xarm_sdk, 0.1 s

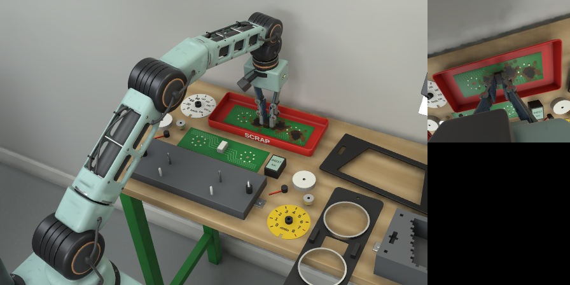R 672 -48 1, -1 0 -100, 13 -99 0, 15. Base. Camera -358 -755 1163, 53 47 -70, 59 -80 -9
arm.set_servo_cartesian([672.2, -48.0, 0.8, 179.8, 0.3, 7.6])
arm.set_gripper_position(91)
base.move(0.0, 0.0, 0.0)

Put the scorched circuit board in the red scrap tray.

arm.set_servo_cartesian([672.2, -48.0, -1.2, 179.8, 0.3, 7.6])
arm.set_gripper_position(185)
